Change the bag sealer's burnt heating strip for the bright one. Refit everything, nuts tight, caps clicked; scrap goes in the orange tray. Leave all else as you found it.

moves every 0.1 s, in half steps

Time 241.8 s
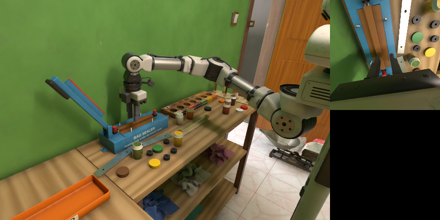C524 R467600438499600500575501434028e551551467

R521538569499506498500
R512546544501504497500
R504540519
R500526504
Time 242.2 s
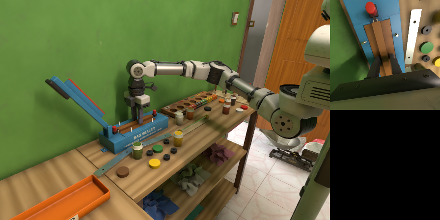C524 R469608446500600500574500432028e555556472

R500512500
hold
hold
R499500498500500500487
hold
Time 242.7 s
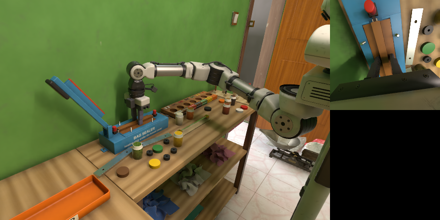C524 R469609446500600500574500432028e555557472

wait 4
R500500500500500500496
hold
hold
R500480500
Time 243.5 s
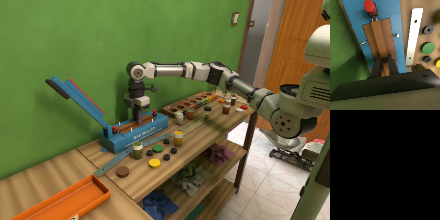C524 R469609446500600500574500432018e555557472

R500458500e501476495
R500440500e504464491
R507434500
R542450500
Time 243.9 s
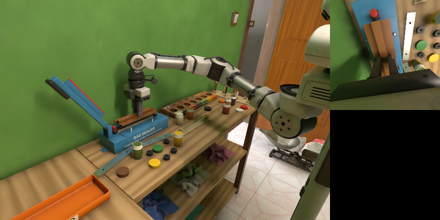C524 R470598446500600500574500432018e555551470

R580474501
R599490501e585490545
R603498501e589490540
R605502500e592494536
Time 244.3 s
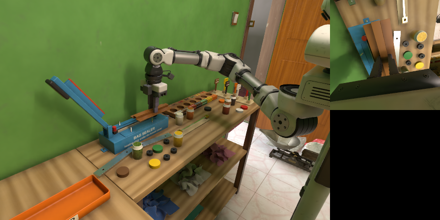C524 R489594446499600500574501432018e572548479

R605502500e594498532
R607500499e593500526
R607500499e594502521
R605500500e596506517
